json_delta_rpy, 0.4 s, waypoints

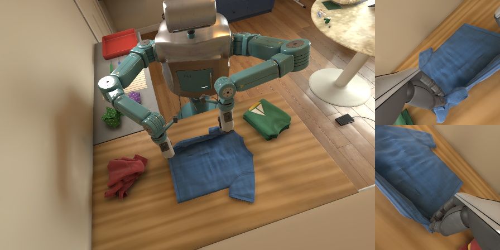R 590 -120 47, -39 -13 -91, 86 30 -42, 0, tips 17 40 125, 22 53 126, 5 46 123. L 507 129 103, -32 -11 -94, -89 -31 34, 0, tips 16 -41 125, 22 -53 126, 6 -52 125. Base. Camera 953 70 818, -54 -12 -83, -4 99 -12

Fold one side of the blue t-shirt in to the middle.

{"right": {"position": {"x": 0.8, "y": 0.2, "z": 0.1}, "rotation": {"roll": -0.1, "pitch": 0.5, "yaw": 0.0}, "thumb": {"thumb_x": 3.9, "thumb_y": 39.9, "thumb_z": -23.5}, "index": {"index_x": -3.5, "index_y": -29.3, "index_z": -16.1}, "middle": {"middle_x": 0.3, "middle_y": -7.8, "middle_z": -5.1}}, "left": {"position": {"x": 2.9, "y": 0.9, "z": 0.0}, "rotation": {"roll": 0.0, "pitch": 0.0, "yaw": -0.5}, "thumb": {"thumb_x": 4.6, "thumb_y": -41.4, "thumb_z": -23.7}, "index": {"index_x": -3.6, "index_y": 26.8, "index_z": -14.8}, "middle": {"middle_x": -0.6, "middle_y": 13.1, "middle_z": -7.5}}}
